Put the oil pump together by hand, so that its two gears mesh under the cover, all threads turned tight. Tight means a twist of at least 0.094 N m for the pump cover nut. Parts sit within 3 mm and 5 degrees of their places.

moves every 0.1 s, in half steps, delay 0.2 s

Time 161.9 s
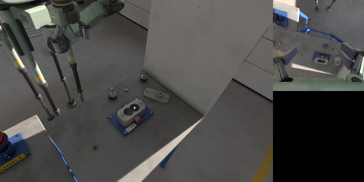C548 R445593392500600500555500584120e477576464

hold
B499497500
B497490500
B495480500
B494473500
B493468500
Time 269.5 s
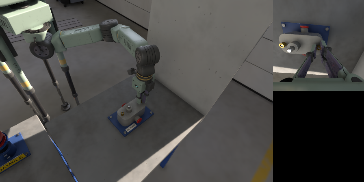C548 R516647371500600500570500572011e475605448

R500500500500502500513
hold
hold
hold
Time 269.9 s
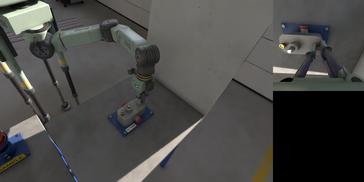C548 R516647371500600500570500571018e475605449

R500500500
hold
R500490500
R500470500
R500448500500500500536
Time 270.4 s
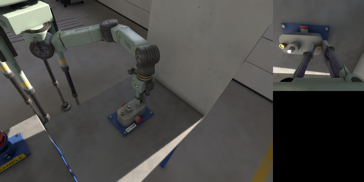C548 R517646371500600500570500571024e475605448

R500430500
R500430500
R500442500
R500468500
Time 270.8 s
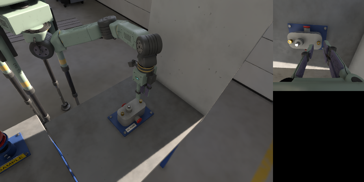C548 R517632371500600500570500571038e474598445

R500486500
hold
hold
hold
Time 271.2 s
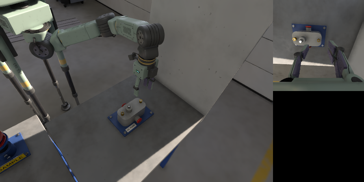C548 R516628371500600500570500571060e473596444

hold
hold
hold
hold
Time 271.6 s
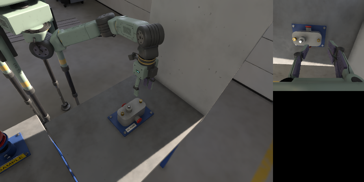C548 R516628371500600500570500571060e473596444

hold
hold
hold
hold
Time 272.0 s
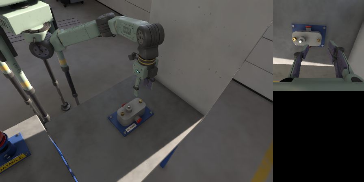C548 R516628371500600500570500571060e473596444

done
